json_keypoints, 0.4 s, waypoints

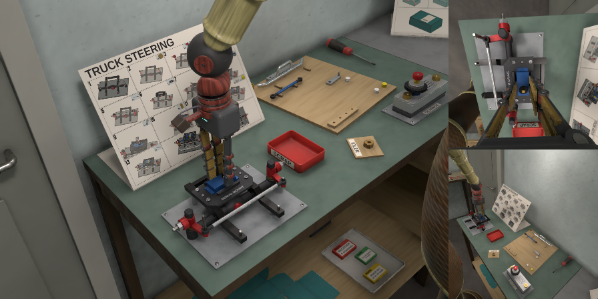R 468 391 969, 0 0 -100, 100 9 0, 29. Base. Camera -200 773 1621, 68 -40 -61, -55 -83 -7
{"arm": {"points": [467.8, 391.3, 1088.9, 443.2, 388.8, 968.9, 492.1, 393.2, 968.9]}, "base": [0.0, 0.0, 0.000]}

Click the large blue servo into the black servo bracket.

{"arm": {"points": [467.3, 390.5, 1078.2, 456.2, 389.3, 958.3, 476.8, 391.1, 958.1]}, "base": [0.2, 0.1, 0.000]}
